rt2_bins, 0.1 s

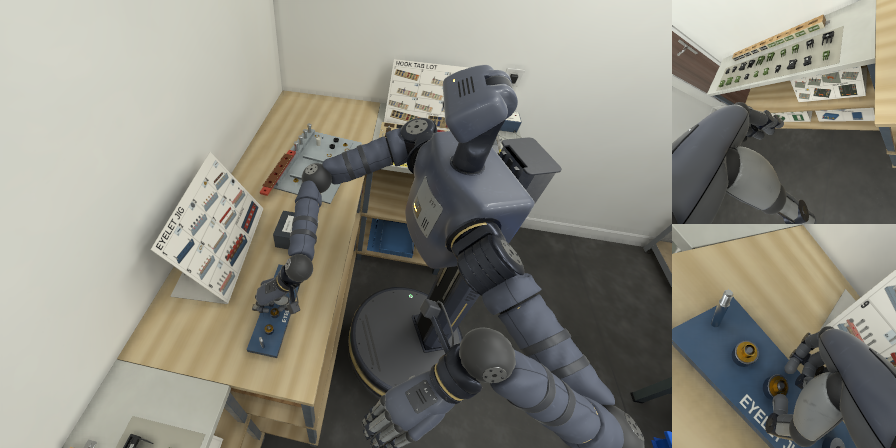R 556 69 35, -8 1 -100, 99 -9 -8, 14, tips 17 26 107, 17 68 108, 7 43 74, -10 40 66, -22 39 59. L 327 442 316, 0 0 -100, -97 -26 0, 96, tips 15 12 123, 21 -106 124, 4 -106 125, -13 -107 122, -28 -104 102. Base. Camera 475 560 990, -13 -64 -76, -98 17 2

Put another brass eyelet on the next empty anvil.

0 128 128 131 128 128 128 217 128 128 128 128 128 128 128 128 128 128 128 128 128 128 128 128 128 128 128 128 128 0 128 128 128 128 128 128 128 128 128 128 128 128 128 128 128 128 128 128
